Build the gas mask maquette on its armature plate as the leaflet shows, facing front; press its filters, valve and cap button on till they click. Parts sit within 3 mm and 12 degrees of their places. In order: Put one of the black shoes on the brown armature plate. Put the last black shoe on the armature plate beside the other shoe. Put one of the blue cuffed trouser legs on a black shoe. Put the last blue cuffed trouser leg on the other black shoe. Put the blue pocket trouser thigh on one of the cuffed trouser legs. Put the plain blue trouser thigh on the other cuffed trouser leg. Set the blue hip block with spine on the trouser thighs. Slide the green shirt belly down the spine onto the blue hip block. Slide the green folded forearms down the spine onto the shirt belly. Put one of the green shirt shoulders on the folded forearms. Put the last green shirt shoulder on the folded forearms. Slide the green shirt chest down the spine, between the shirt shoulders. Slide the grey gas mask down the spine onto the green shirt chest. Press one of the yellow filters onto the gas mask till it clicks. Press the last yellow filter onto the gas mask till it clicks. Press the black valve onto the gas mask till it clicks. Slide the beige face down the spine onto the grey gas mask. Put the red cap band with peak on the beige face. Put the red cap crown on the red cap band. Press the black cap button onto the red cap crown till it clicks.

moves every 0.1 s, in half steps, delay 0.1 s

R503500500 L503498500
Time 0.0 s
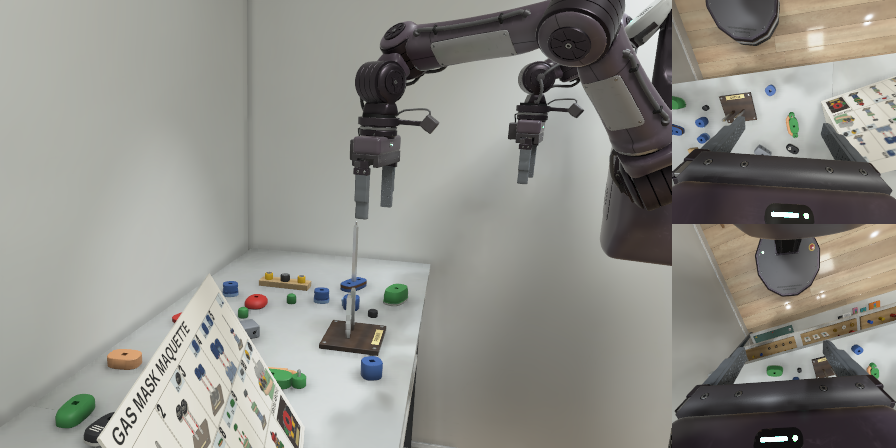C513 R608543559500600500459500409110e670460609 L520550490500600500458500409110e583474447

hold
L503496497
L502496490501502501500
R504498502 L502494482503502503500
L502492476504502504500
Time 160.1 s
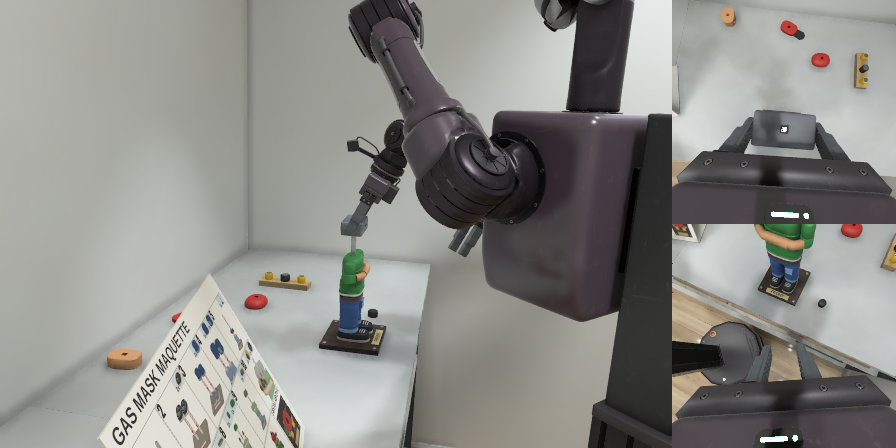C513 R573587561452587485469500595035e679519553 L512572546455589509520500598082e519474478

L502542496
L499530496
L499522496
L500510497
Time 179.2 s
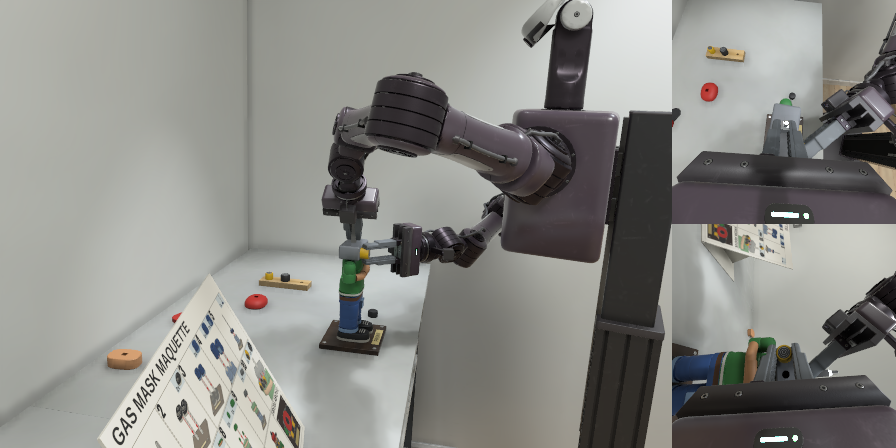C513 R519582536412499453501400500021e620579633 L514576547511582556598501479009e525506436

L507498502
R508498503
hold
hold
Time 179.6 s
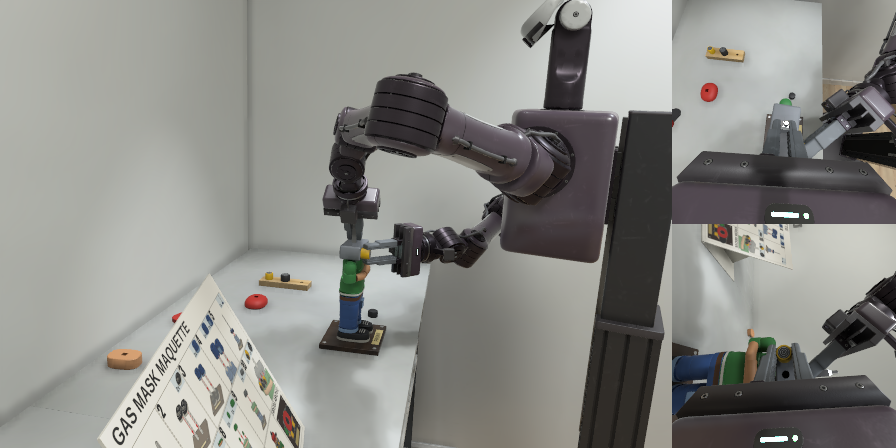C513 R519582536412499453501400500021e621579633 L514575547511582556598501479009e525506436

R504498502500500500500
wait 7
R503498500500500500511
hold
hold
hold
hold
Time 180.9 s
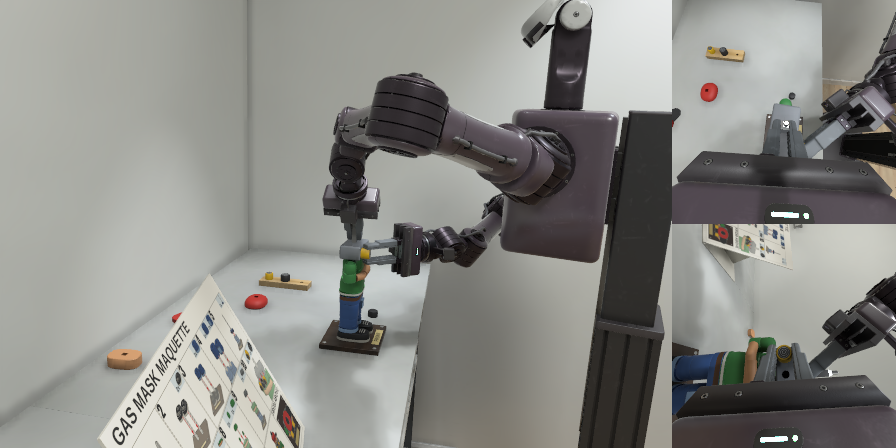C513 R519582536412500452500400500022e621579633 L514575547511582556598501479009e525507436

hold
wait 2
R529500517
R555500530501502501517
R576502544510502505500
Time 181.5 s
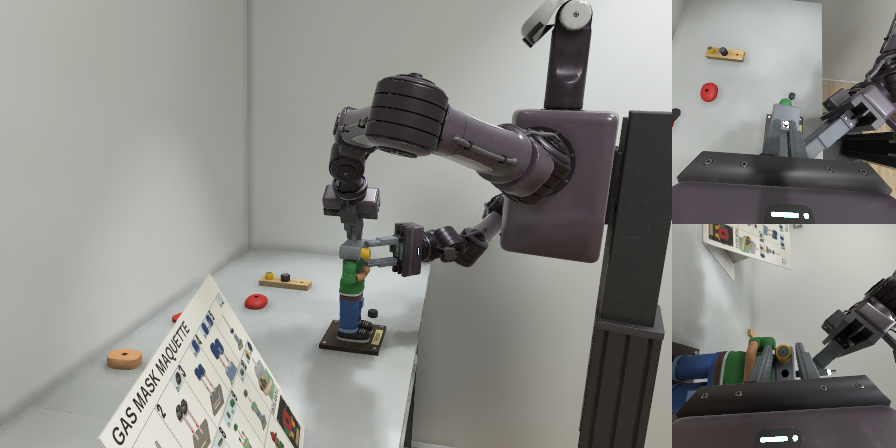C513 R521582537412500452500400500032e623578634 L514575547511582556598501479009e525507436

R580504551522502507500
R565510552541504511500
R544512547556504516500e537454528
R527514541564504517500e522460523
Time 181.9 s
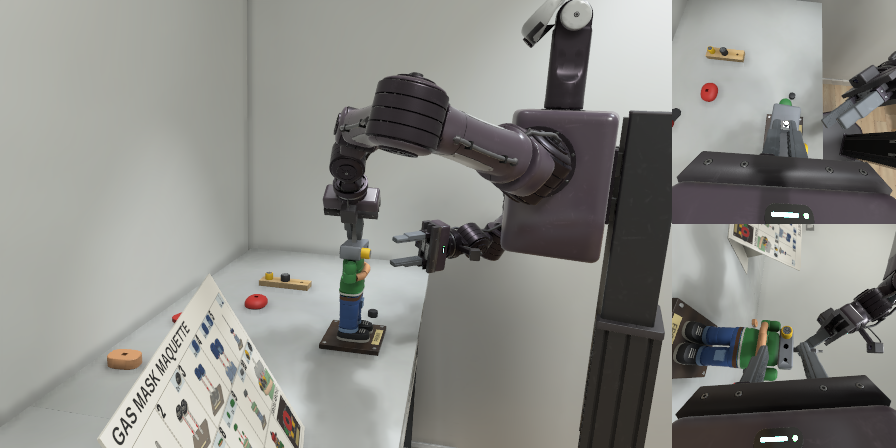C513 R536583547411503455505402482049e638570642 L514575547511582556598501479009e525507436

R514514539566502515500
R504514537566500515500
R501516537566498515500
R493516539566496512500
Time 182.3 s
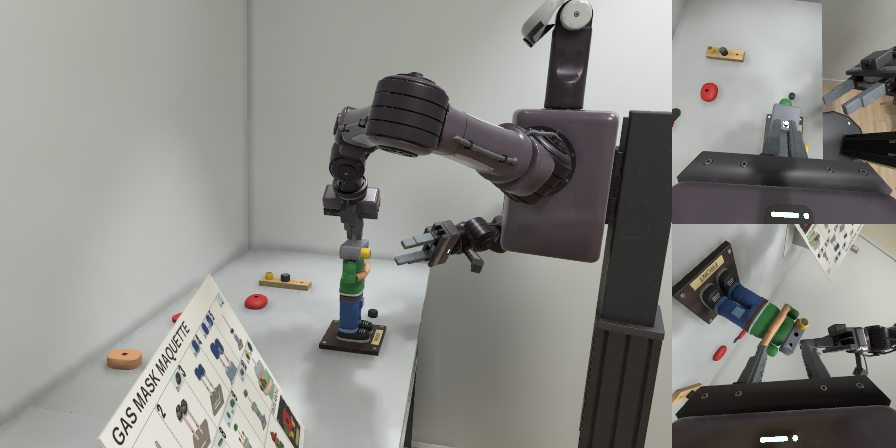C513 R540587556409514460516423438049e642562646 L514575547511582556598501479009e525506436

R483516540565496511500
R474514543566494510500
R470514544566492510500
R466516545566490510500
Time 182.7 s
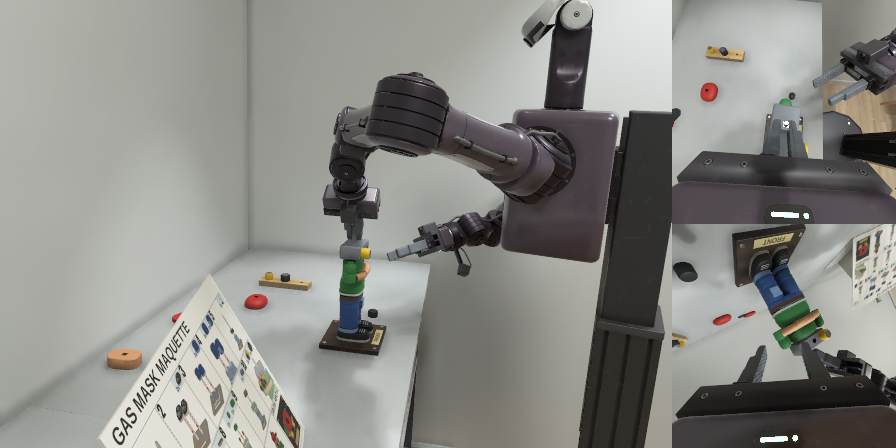C513 R536590565409524466524465410049e643557648 L514575547511582556598501479009e525506436

R463516548566488507500e477478510
R459514547565486505500e473476512
R454516548565486505500e470482509
R451516548564484504500
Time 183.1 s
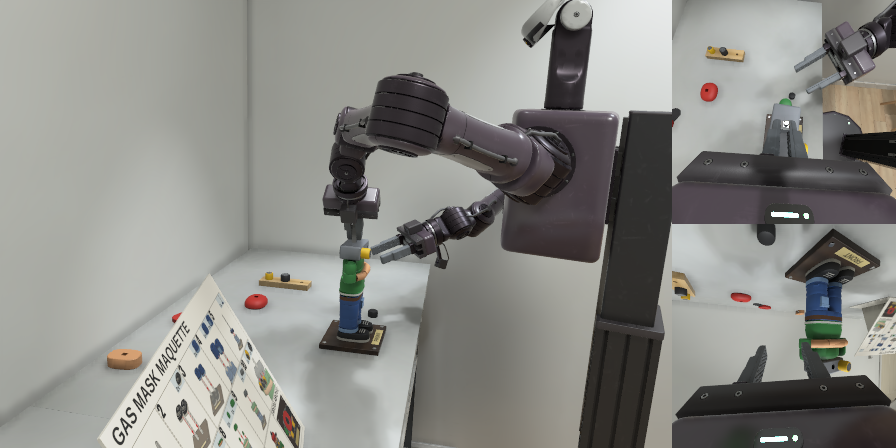C513 R527594575410534473533514407049e639552651 L514575547511582556598501479009e525506436

R450516549564482501500
R450516549564480501500
R449516550564480501500
R447514549562478500500
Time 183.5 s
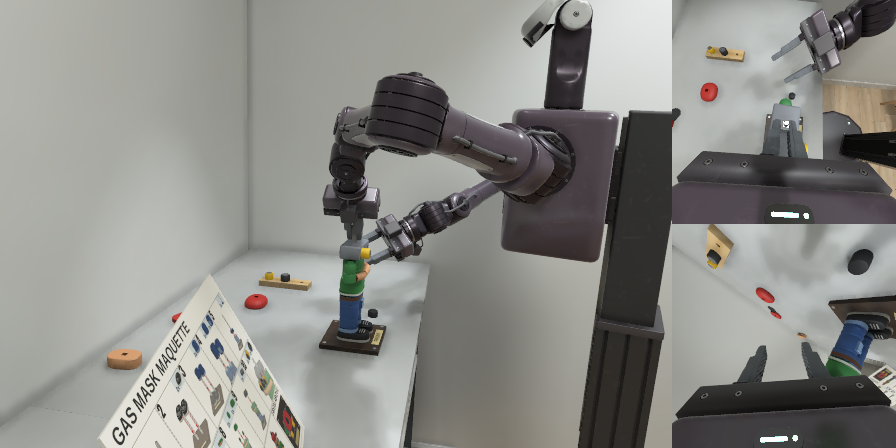C513 R515598586412544480544556430049e631550652 L514575547511582556598501479009e525506436

R447514549562476497500
R447516549562474497500e445478499
R450516549561474495500
R449514550560472494500
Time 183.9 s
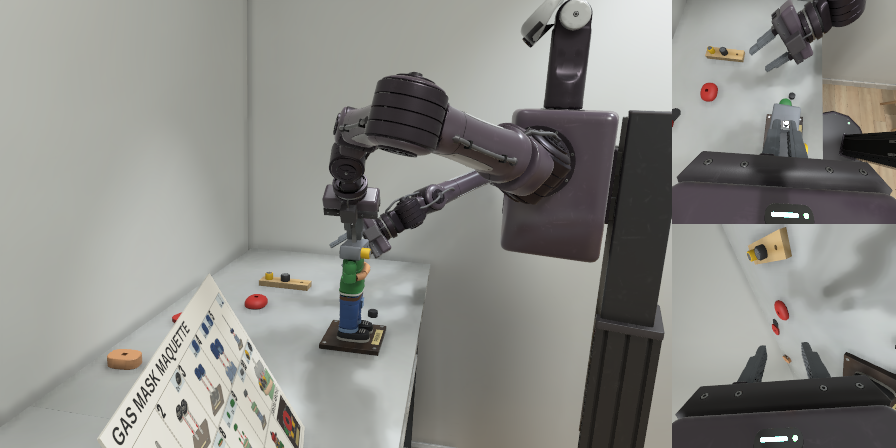C513 R503602597416553488554580473049e621546652 L514575547511582556598501479009e525506436

R449516550558470492500
R449516548558470492500
R449514548557468491500
R450512549556466489500
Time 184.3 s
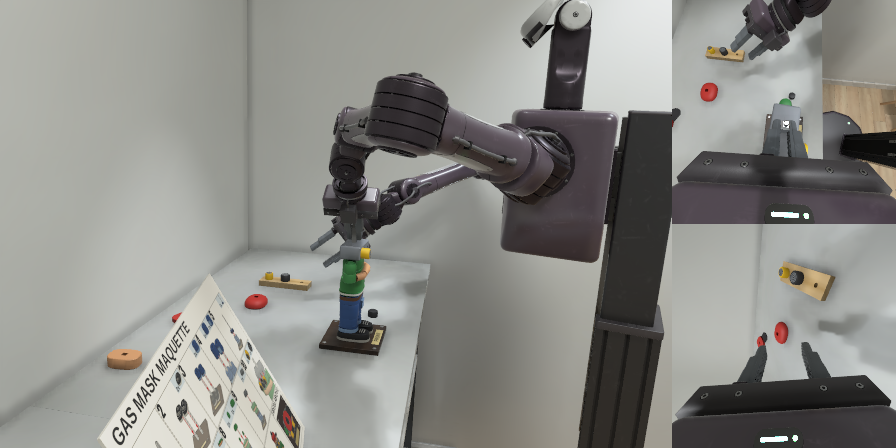C513 R491606608421561495559578523049e609542650 L514575547511582556598501479009e526507435

R449512550556466489500e437472476
R449514550556466487500e430470469
R449514550554464485500e431472463
R451514548552464485500e435480459
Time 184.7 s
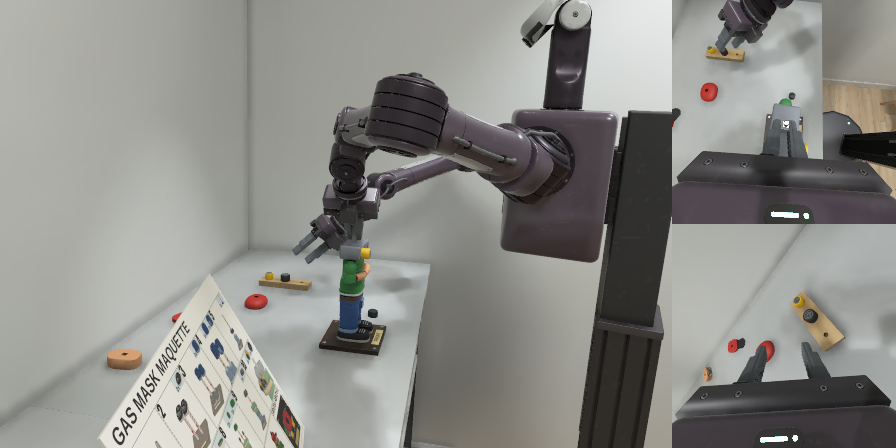C513 R479609619427568503552553567049e596536645 L514575547511582556598501479009e526507435

R456512544547464486500e437482455
R460512540540468487500
R466510537534472487500
R473516530530476488500
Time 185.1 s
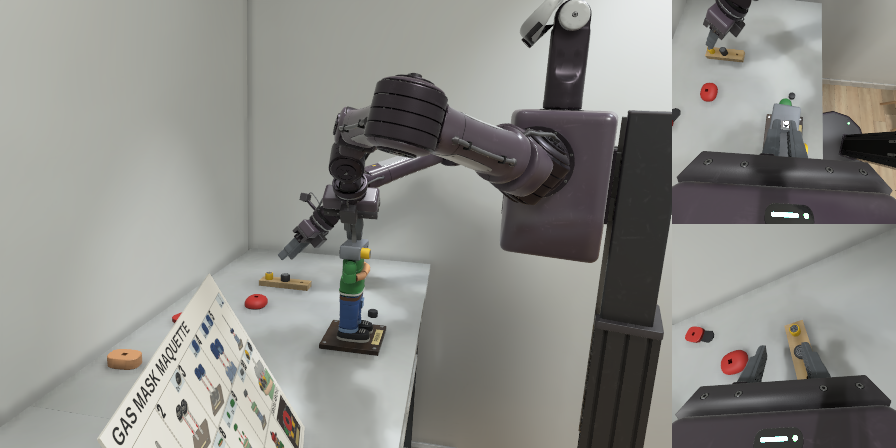C513 R468613628433574509534519592049e583532636 L514575547511582556598501479009e526507435

R478522523523482492500
R491528514513490496500
R500528506504496499500
R504518502
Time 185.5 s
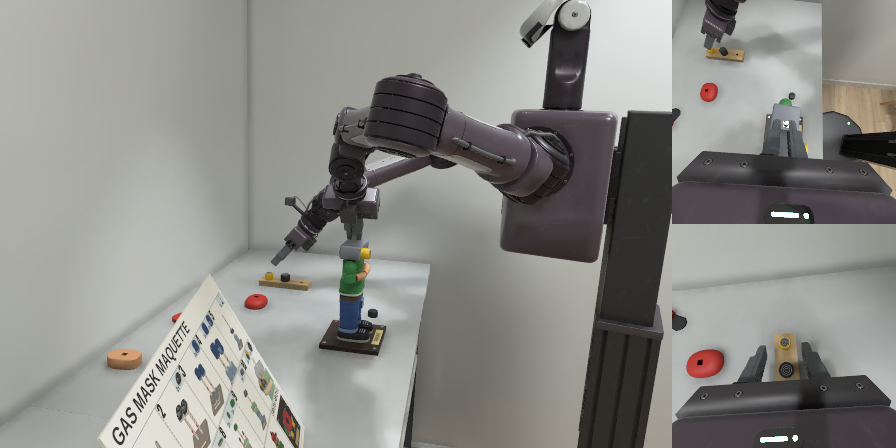C513 R462618633437576513521500598049e576533629 L514575547511582556598501479009e526507435

R504504499
hold
hold
R487516504
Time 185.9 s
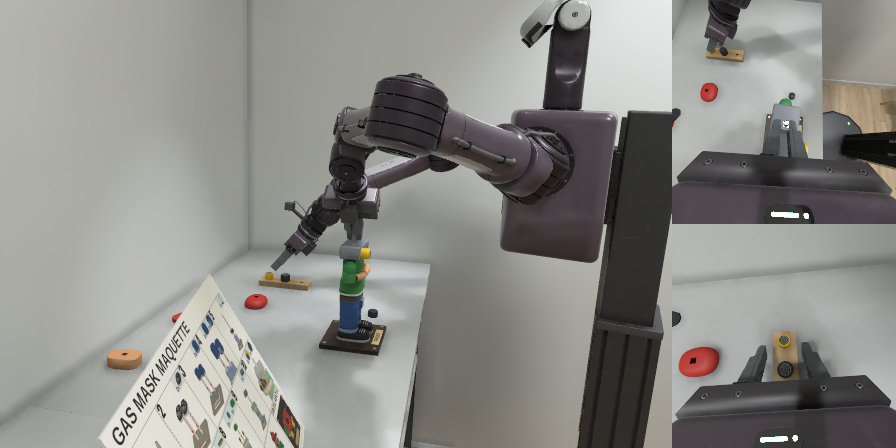C513 R463620633437577513521500598049e576535628 L514575547511582556598501479009e526507435

R473536506
R474540505
R480528505500502500460
R491514503501502501460
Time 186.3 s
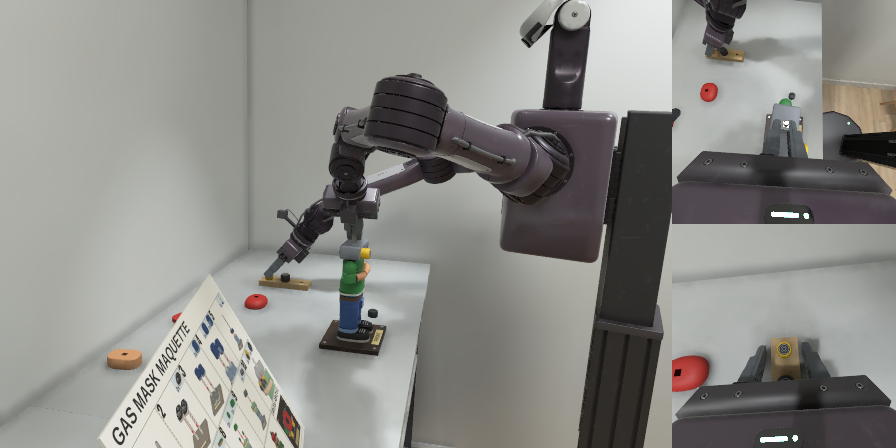C513 R457627635437577513521500598049e571541619 L514575547511582556598501479009e526507435

R500504500501500501460
R506498503
R507498502500500500460
R507498499500500500468
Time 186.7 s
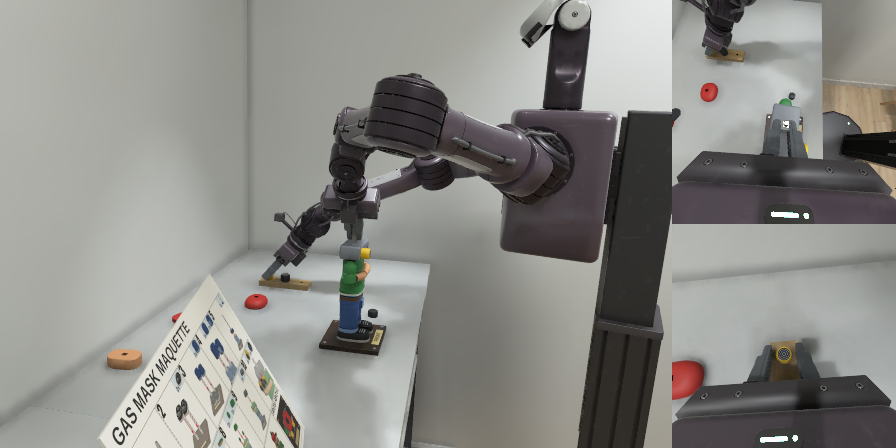C513 R455629635437576514521500598025e568545614 L514575547511582556598501479009e526507435

hold
hold
hold
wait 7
R510496499
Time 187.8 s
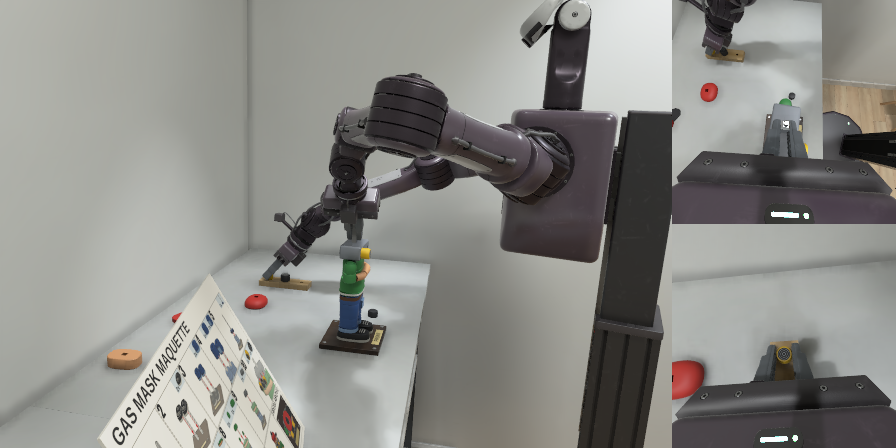C513 R455629635437576514521500598021e568545614 L514575547511582556598501479009e526507435

hold
hold
hold
R506470500499500501500
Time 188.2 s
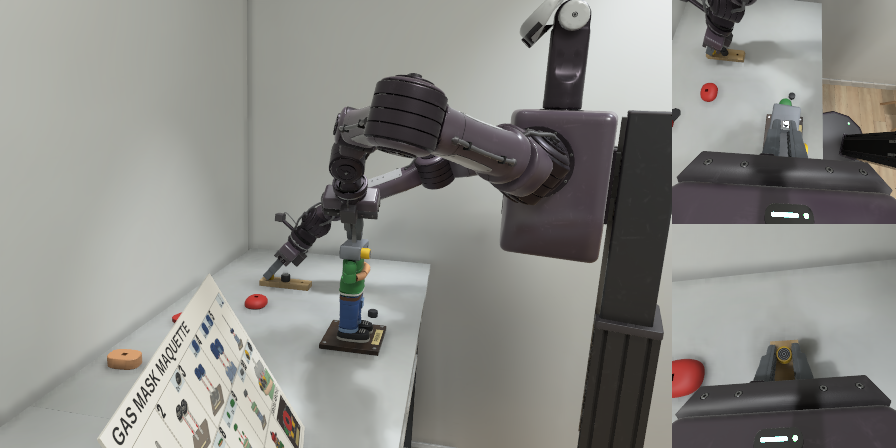C513 R456629635437577514521500598021e569544615 L514575547511582556598501479009e526507435

R509444497496504501500
R520438487480516508500
R535448470464530514500
R541460465454538518500
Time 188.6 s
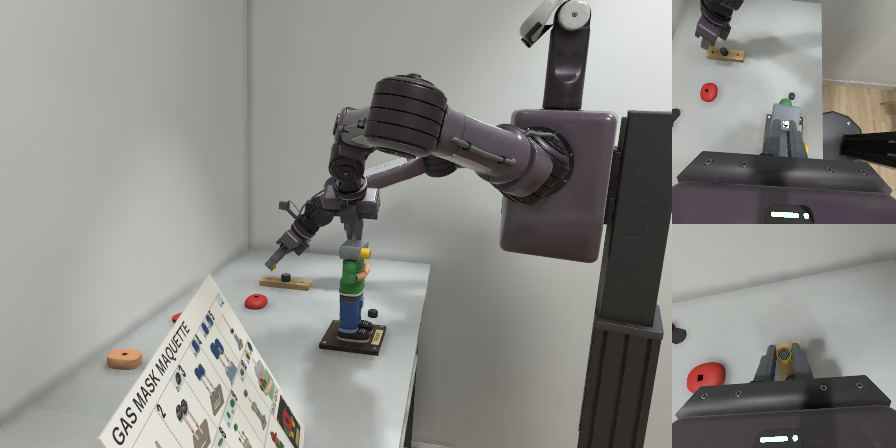C513 R458619632435575512529511595021e573538623 L514575547511582556598501479009e526507435

R543472461448538518500
R543478458447538516500e553518546
R541478459447540516500e551522537
R543482461443538515500e551528532
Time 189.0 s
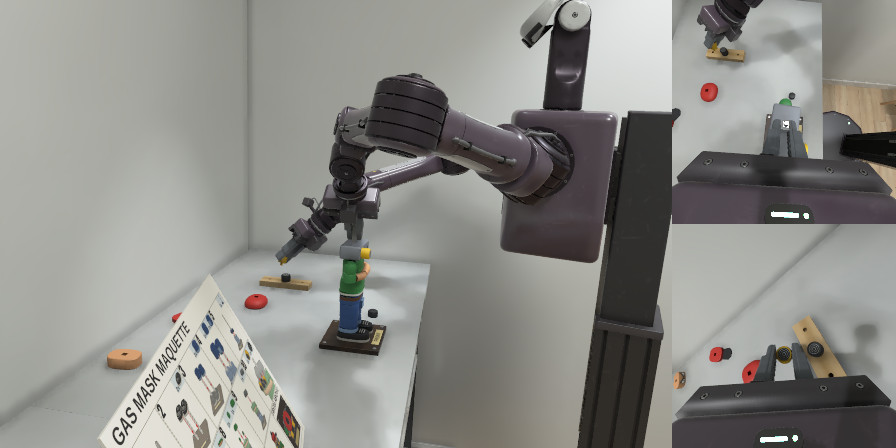C513 R467613623428569504551549571021e586538638 L514575547511582556598501479009e526507435

R543482461443536515500
R543480461443534512500
R544480459442534511500
R543480458440532509500
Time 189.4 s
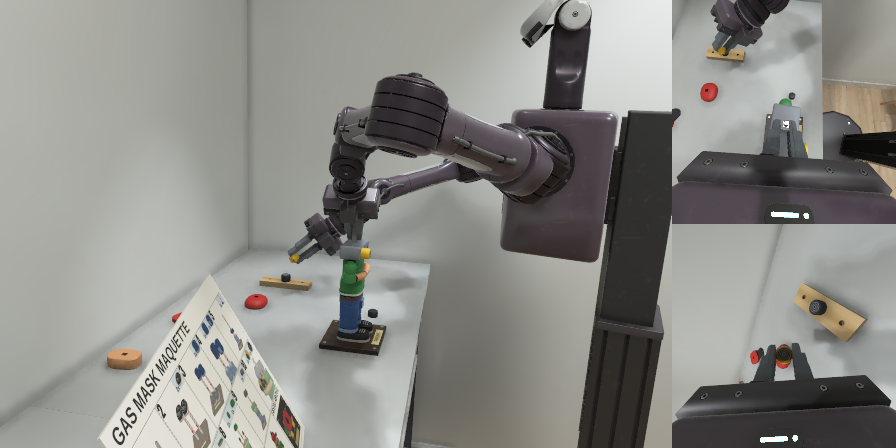C513 R476608615422562496559576527021e598545644 L514575547511582556598501479009e526507435

R543482458440530509500
R543482461439530508500
R543482461437528506500
R544480459436526505500e541520506
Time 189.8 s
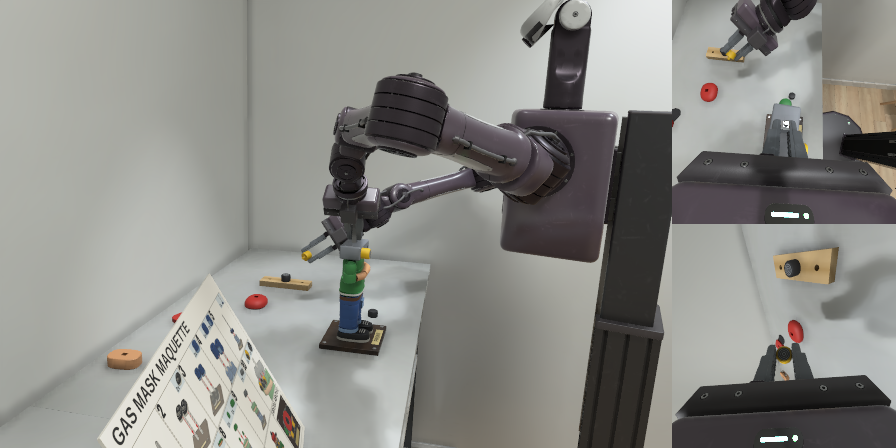C513 R485605605416554489555580476021e610552647 L514575547511582556598501479009e526507435

R544480459436526505500
R544480459436524502500
R544480459435522500500
R544480459435520500500
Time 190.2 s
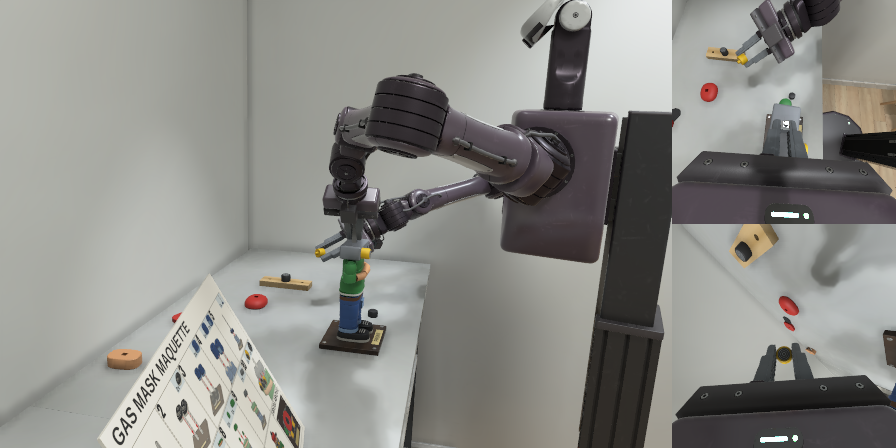C513 R495600596413545481544558431021e620556648 L514575547511582556598501479009e526507435

R544480459435520498500
R543480458435518498500
R543480461434516496500e531510496
R544480459434514496500e531508496
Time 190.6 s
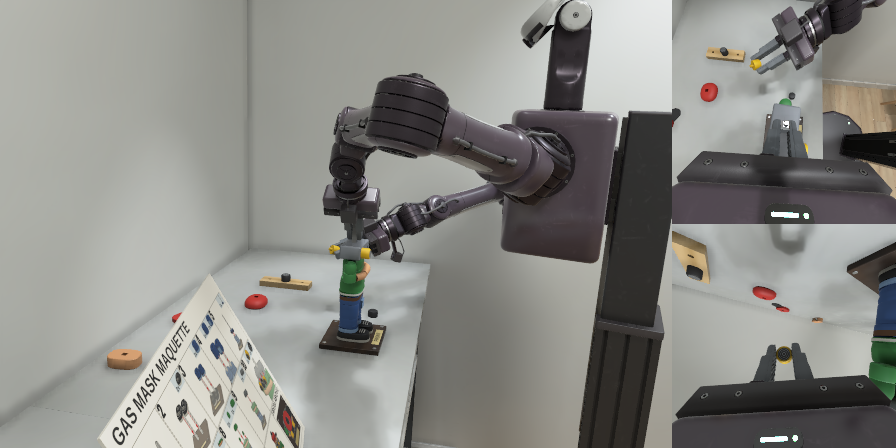C513 R504596587410535474533515407021e629560648 L514575547511582556598501479009e526507435

R544480459432512495500e530510494
R544480459432510495500
R544480459432510492500
R544480459434508490500
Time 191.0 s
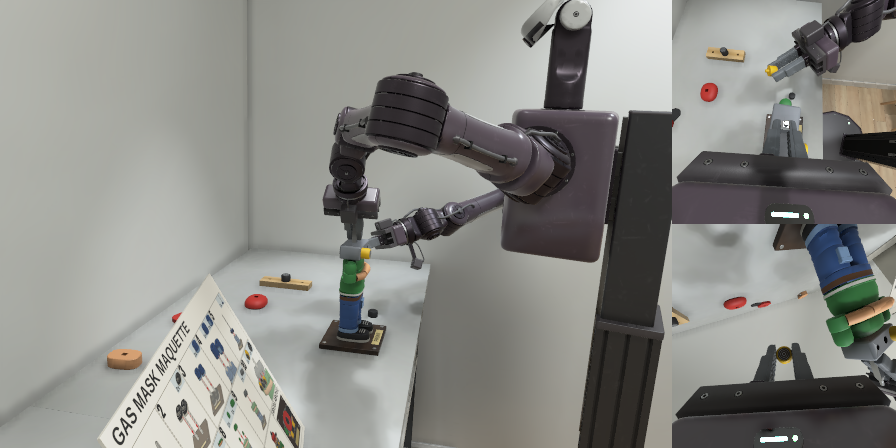C513 R513592578409525467523465409021e636562646 L514575547511582556598501479009e525506436

R544478459432506489500
R547480459432504489500
R547480459434502488500
R544480462435500486500
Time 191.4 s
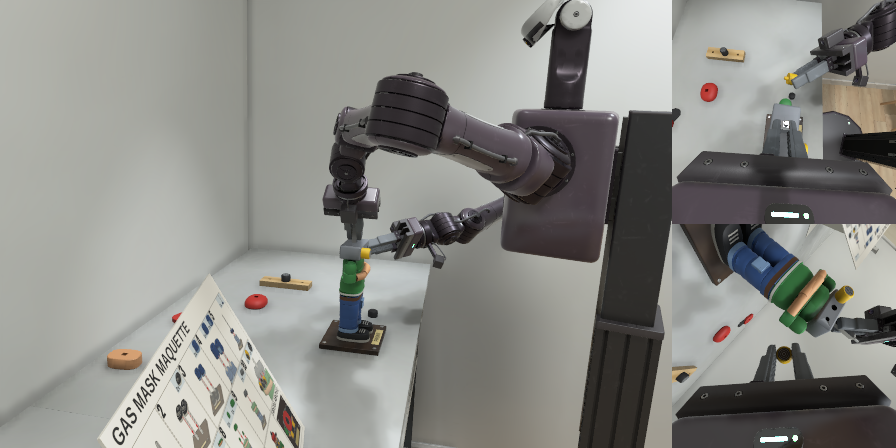C513 R523588569409514461514423438021e643565644 L514575547511582556598501479009e525506436

R540480463440498488500e516506494
R537484466445498488500e513506493
R534486469451498488500e512508492
R527488473459496491500
